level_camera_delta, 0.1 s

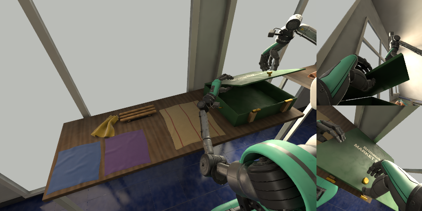R 571 405 747, 12 90 -42, -27 43 86, 45, tips 15 17 124, 21 77 125, 4 77 125, -12 77 122, -28 79 110. L 387 476 752, 96 0 29, 15 86 -49, 26, tips 15 -27 124, 21 -67 125, 4 -67 125, -12 -68 122, -27 -70 109. Base. Camera 700, -5 63 77, 100 8 0

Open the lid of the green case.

R503477500504500501500t500500500i500500500m500499500r500500500l500500500 L500499500500500500485t501494499i500500500m500501500r500500500l500500500
